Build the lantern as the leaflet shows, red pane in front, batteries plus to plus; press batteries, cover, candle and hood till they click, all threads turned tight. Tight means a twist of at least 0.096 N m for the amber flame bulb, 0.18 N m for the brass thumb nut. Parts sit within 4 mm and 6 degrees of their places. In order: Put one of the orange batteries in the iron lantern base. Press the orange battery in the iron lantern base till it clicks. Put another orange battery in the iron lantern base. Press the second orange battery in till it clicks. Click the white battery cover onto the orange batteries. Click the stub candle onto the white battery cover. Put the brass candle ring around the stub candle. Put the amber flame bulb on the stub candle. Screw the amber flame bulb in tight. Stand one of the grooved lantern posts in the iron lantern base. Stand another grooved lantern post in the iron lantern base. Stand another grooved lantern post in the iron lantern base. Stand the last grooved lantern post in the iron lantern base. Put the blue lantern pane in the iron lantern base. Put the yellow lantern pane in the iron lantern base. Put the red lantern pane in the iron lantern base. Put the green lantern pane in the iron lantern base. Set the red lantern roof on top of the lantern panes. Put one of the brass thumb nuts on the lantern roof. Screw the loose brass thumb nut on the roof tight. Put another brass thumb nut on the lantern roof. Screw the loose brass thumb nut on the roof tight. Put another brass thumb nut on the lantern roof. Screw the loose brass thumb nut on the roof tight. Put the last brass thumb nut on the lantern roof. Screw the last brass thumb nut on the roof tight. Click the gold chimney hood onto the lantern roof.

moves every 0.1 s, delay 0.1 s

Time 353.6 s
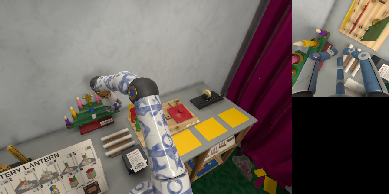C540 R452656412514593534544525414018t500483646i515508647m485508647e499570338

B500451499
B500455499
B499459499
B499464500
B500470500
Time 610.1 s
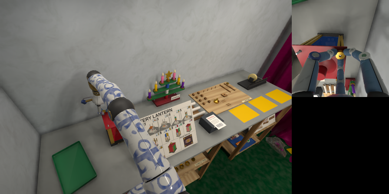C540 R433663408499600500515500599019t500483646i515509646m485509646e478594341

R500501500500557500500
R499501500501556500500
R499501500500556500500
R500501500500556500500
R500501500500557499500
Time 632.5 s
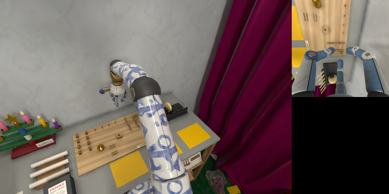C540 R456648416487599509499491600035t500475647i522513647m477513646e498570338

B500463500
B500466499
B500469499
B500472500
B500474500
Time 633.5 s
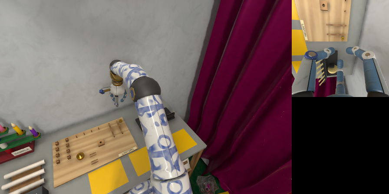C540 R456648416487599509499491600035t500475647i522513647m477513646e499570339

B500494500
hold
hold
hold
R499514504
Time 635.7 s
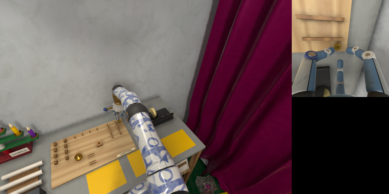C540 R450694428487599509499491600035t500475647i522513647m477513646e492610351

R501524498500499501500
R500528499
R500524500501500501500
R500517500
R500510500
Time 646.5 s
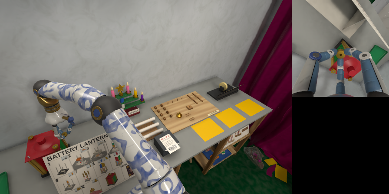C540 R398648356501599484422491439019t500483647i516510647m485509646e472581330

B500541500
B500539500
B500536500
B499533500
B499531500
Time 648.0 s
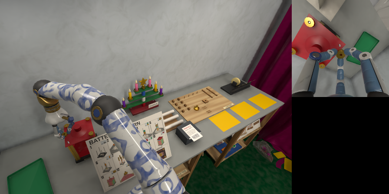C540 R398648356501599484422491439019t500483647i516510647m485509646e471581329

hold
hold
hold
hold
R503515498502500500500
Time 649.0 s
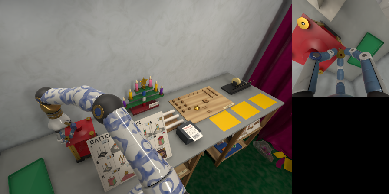C540 R400655355502599488421494438019t500483647i516511647m485509646e472580329

R500501500t499507497
Rt499507497
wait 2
R500502500501500500500
R500503500501500501500
R499504500
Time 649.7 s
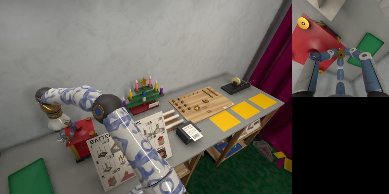C540 R400656355502599488421494438019t500483647i516511647m485509647e472580329

R499505499501500502500
R499506499
R500504500501500501500
R500505500
R500504500
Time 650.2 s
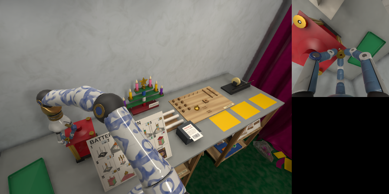C540 R399658355500599490422494438019t500483647i516511647m485509647e472579329

R500504500
R501504500
R501505500
R500506500
R500506500
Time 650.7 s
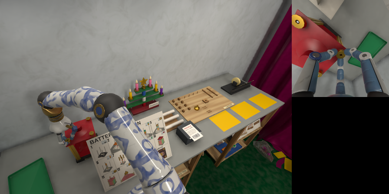C540 R399660355500600490422494438019t500483646i516511647m485509647e472580330

R500506500t499507497i491493495m509497496
R500505500
hold
R500501500t499509496i489492494m510497495
Rt499509496
Rt499509496
Rt499508496
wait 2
R501501500500513500500t499507497i491493496m508497497
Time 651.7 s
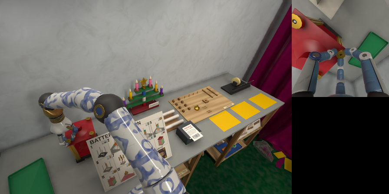C540 R399662355500600490422494438019t500483646i516510646m486509646e472580330

R501501500500527500500t499508497i490493495
R502501500500540500500t499508497i488493495m509496496
R502502499500549500500t499509496i486493494m510495495
R502501499500553500500t499511495i485492493m511494494
R501501499500554499500t499511495i484492492m512493494
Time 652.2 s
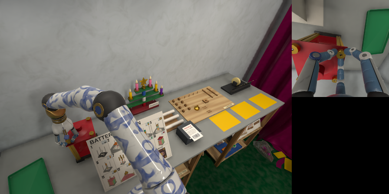C540 R400662355494599492400493498019t500483646i516510647m486509646e474575328

R501502499500555499500t499510495
R501502498500555500500t499510495m512494494
R501501498500554500500
R501501499500555500500
R500501499500555499500
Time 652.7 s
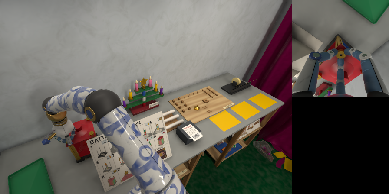C540 R400662355490599500445495583018t500484646i516510646m486509646e472568320

R500501499500554499500
R500501499501554499500
R499501499501555500500
R499501499501555500500e488503486
R499501500500554499500
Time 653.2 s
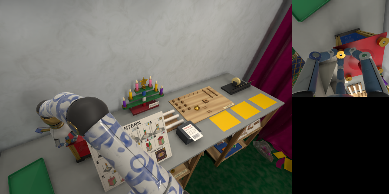C540 R400662354495600508542495591019t500483646i516510646m486509646e466566310

R499501500500554499500
R499501500501555500500
R499501501501555500500
R499501501501553500500
R499501501500542499500
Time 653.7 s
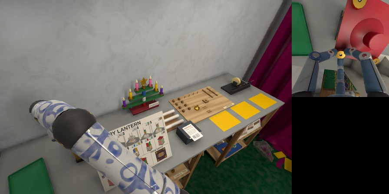C540 R399662354504600508599495513019t500483646i516510646m486508646e459570304

R499501501500529500500t499508497i489494495m510496496
R500501501500516500500t500503499i496498499m503499499
Rt500499500i501500500m500500499
Rt500499500i501500500m499500500
Rt500498500i502501500m499501500
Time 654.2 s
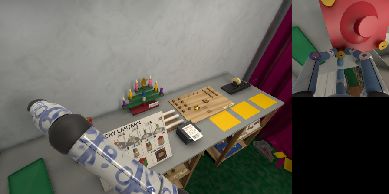C540 R399662354507600505597495476022t500481647i517511647m484509647e456574303

Rt500498500m499501500
Rt500497499i503501499m498502499
Ri501501499
Rt500499500
Rt500499500m498501500
Rt500499501i501500501
hold
hold
Rm499500501
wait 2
R501502500496486504500
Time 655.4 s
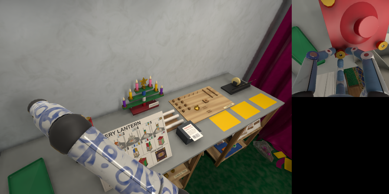C540 R399662354507600506597495476030t500477647i520512647m480512647e456574303

R502502500493471507500
R502501501494456505500
R501501500497446502500
R500501500499442501500
R501501500500441500500
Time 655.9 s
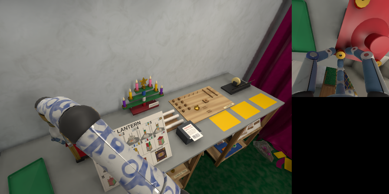C540 R399662354500600500594501535030t500477647i520512647m480512647e461571308

R501501500500441500500
R501501501500441500500
R501501501499441501500
R501501501499441501500
R500501501500441500500
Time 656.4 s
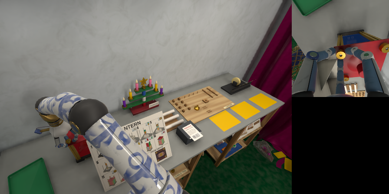C540 R400662354499600500511500599030t500477647i520512647m480512647e465571314

R500501501500441500500
R500501501500441500500
R500501501500441500500
R499501501499441500500
R499501501499441500500
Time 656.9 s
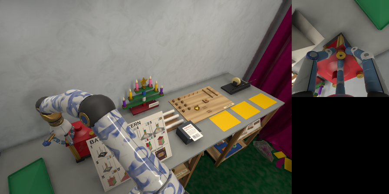C540 R400662355500600500417500556030t500477647i520512647m480512647e468572319

R499502501500441500500e508505513
R499501500500441501500
R499501499499441501500
R499501499500441500500
R499501499500441500500
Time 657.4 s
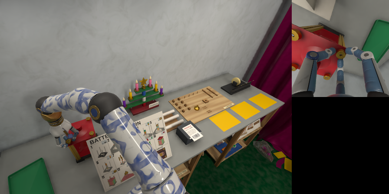C540 R399662355499600499413499451030t500477647i520512647m480512647e472575326

R499501500500441500500
R500501500500441500500
R500501499500441501500
R500501499500441501500
R500501500500443500500
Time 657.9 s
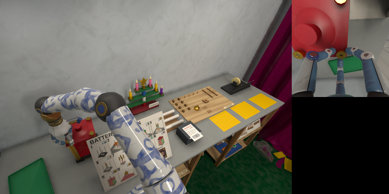C540 R399662355499600500504500400030t500477647i520512647m480512647e474579331

R500501499500454500500
R500502499500468500500t500503500i497498500m503498500
R500501500500483500500t500506500i495497500m505497500
R500501500i495497500m505497500
Rt500506500i499499500m505497500
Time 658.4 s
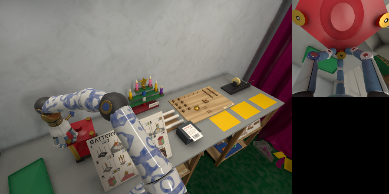C540 R399662355500600500569500428026t500480647i519511647m482511647e475581333

Rt500506500i500499499m501499500
Rt500502499i495496498m504498498
Rt500505497i489493495m509495495
Rt500507495i486491493m512493493
Ri487492494m511494494
Rm511495495
Rt500507497
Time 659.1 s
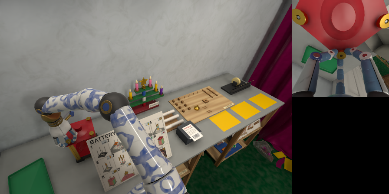C540 R399662355500600500569500428020t500484646i517511647m485509647e475581333

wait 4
Rt500508496i487491493m512494494
Rt500509496i485490493m513493494
Rt500510495i484490491m515493492
Ri484490492
R500500500500502500500
R500500499500513500500
R501500499500528500500t500509496i486491493m512494494e501496498
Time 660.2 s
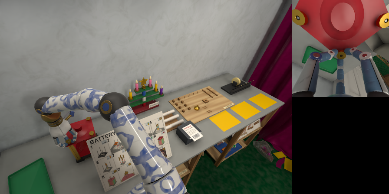C540 R399662354500600500567500425019t500484646i517510647m485509646e475581333

R501500500500543500500t500507497i488494494m509495495
R501500500500553500500t500508497i486495494m509494496
R501501500500558500500t500510496i484494493m511493495
R501501500500559500500t500511495i483494492m512493494
R501501500500560499500i483493492m513493493
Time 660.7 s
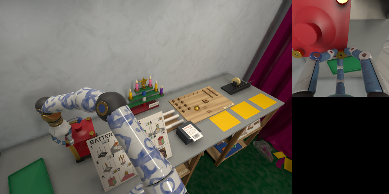C540 R399662355499600499484499401019t500483647i517509647m485508647e474578330

R501501500500560499500
R501501500500559500500
R501501499500559500500m513493493
R501500499500559499500e496495492
R501500499500559499500
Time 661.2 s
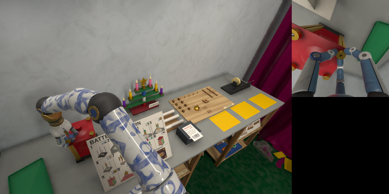C540 R399662355499600499405499469019t500484646i517509647m485508647e471575325

R501501499500559500500
R501501499500559500500
R501500499500559500500
R500501499500559499500
R500501499500559499500
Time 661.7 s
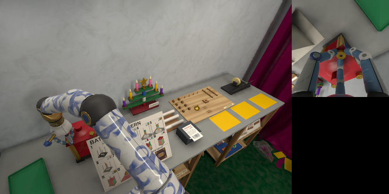C540 R400663354499600499437500578019t500484646i517510647m485508647e467572319

R500501499501560500500
R500500499501560500500
R500500499500559500500
R500501499500559500500
R500501499500559499500
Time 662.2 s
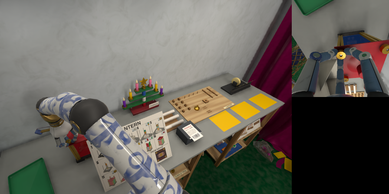C540 R400663354499600499531501595019t500484646i517510647m485508647e464571313

R500501499500559499500
R500501500500559499500
R500500500500559500500
R500500500501557500500
R500500500501546499500t501511495i483494492m513492493
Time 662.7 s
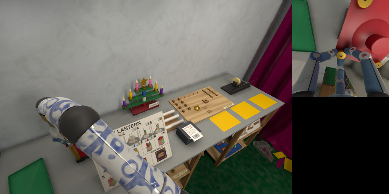C540 R399663354499600500600501506019t500484646i517509647m485508647e459572306

R500500500500532499500t500509496i487495494m510494495
R500500500500517500500t500503499i495498499m503498499
Rt500499500i501500500m500501500
Rt500499500m499501500
R501501500t500498499i501501499m498501499
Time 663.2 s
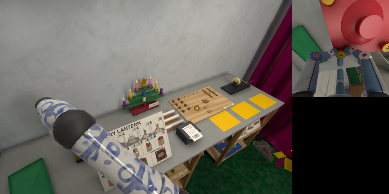C540 R399663354499600500597501476022t500482647i519510648m484509647e458572305

Rt500498499i501501499
Rt500496500i503502500m497502500
R500501500t500497500
Ri501501500m497502500
Rt500499500
Ri499500499
hold
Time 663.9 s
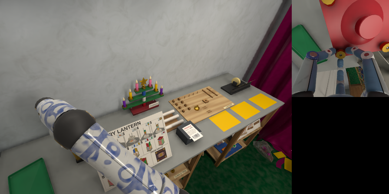C540 R399663354499600500597501476030t500478646i521512647m480511646e458572305

Ri499500500
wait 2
R500501500500486500500
R501500500500471500500
R501500500500457500500e509497511
R501501499500447500500
R501501500499442501500
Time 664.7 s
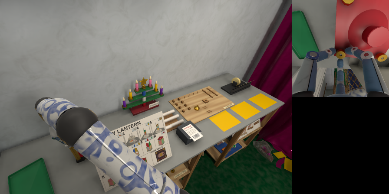C540 R399662354500600500599500514030t500478646i520512647m480512646e460571307

R501501500499441500500
R501501501500441500500
R501501501500441500500
R501501501499441501500
R500501500499441501500
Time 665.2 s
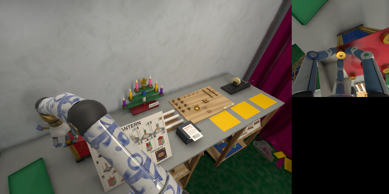C540 R400662354500600500533500594030t500478646i520512647m480512646e464571313

R500501501500441500500
R500501501500441500500
R500501501500441500500
R500501501500441500500
R500501500499441500500
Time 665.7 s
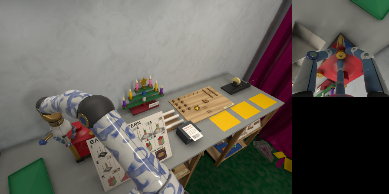C540 R400662354500600500431500573030t500478646i520512647m480512646e468572319

R499501500499441500500
R499501501500441501500
R499501500500441501500
R500501499500441500500
R499501500500441500500
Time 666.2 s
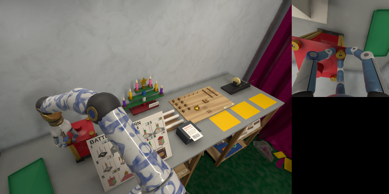C540 R399662355499600500404499472030t500478646i520512647m480512646e471574324

R499501500500441500500
R500501499500441500500
R500502499500441500500
R500501499500441500500e507508512
R500501499500441500500
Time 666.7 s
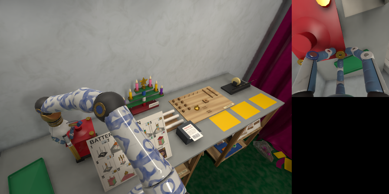C540 R399662355500600500481500402030t500478646i520512647m480512646e473577329

R500501499500444501500
R500501499499455500500
R500501500500468500500t500502500i497498500m502499500
R500501500500483500500t500505500i495497500m504498500
hold
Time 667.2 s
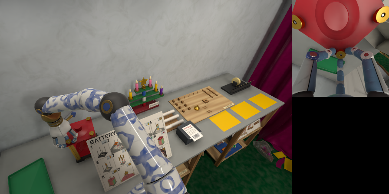C540 R399662354500600500564500423029t500478646i520512647m480512646e476581334

Rt500505500i500500499m504498500
Rt500499500m504498500
Rt500499500m504498500
Rm504497500
Rt500504499i496497499m503498499
Rt500508497i492495497m507496496
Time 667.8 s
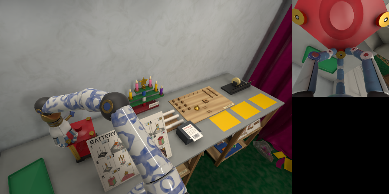C540 R399662354500600500568500427022t500481647i519511647m486508647e476581334

hold
Rt500508497i491495496m508495495
R500501500i491494496m509495495
Rt500508497
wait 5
R500501500500513500500
R500501500500529500500
R500501501500544500500t500508496i490495495m508493495
R501501501500554500500t500509496i488495495m509492495
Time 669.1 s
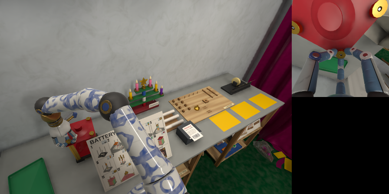C540 R399662354500600500544500410019t500482647i518510646m487509646e475581333

R501501501500558500500t500510495i486494493m510491494
R501501501500559500500t500511495m511491493
R501501500500559499500
R501501500500559499500i488493494
R501501500500559500500m512492493e497494492
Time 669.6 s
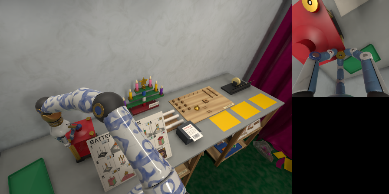C540 R399662355500600499442499418019t500483646i516511646m486508646e473577328

R502500500500559500500
R502500500500559499500
R501501499500559499500
R501501499500559500500
R501501499500559500500
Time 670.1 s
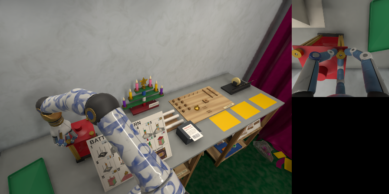C540 R400662355499600499401500514019t500483646i516511646m486509646e470574323

R501501498500559499500
R501500498500559499500
R500501498500559500500
R500501498501559500500
R500500498501560500500
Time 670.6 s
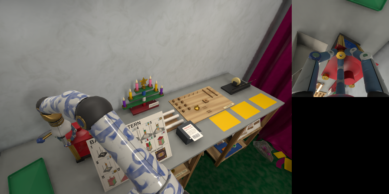C540 R400662354499600499467501594019t500483646i516511646m486509646e466572317

R500501499500560500500
R500501499500559500500e495499492
R499501499500559499500
R499500499500559499500
R499500499500559500500
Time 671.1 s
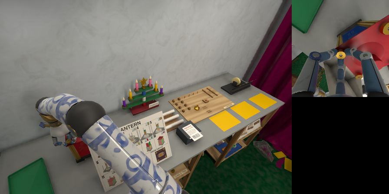C540 R400662354500600499569501572019t500483646i516511646m487509646e463571312

R499501499501559500500
R499500500501557499500
R499500500500546499500
R499500500500532500500t499508496i490494495m508493495
R500500500500517500500t500503499i496498499m503497499
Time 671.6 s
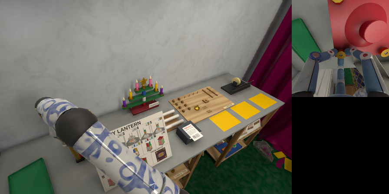C540 R399662354500600499599500484019t500483646i517511646m487509646e459572306

Rt500499500i501500500m499500500
Rt500499500i501501500m499501500
Rt500498500i501501500m498501500
Rt500498500i502501500
Rt500498500m498501500
hold
Rt500498500m497501500
Ri499499500m497501500
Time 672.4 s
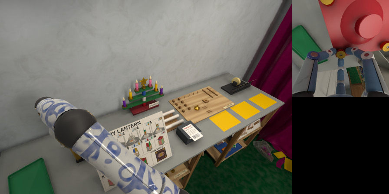C540 R399662354500600499597500475027t500479647i520513647m483511646e458572305

hold
Rt500499500i500499500m498500500
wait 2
R500502500500486500500
R501502500500471501500
R501501500500456501500
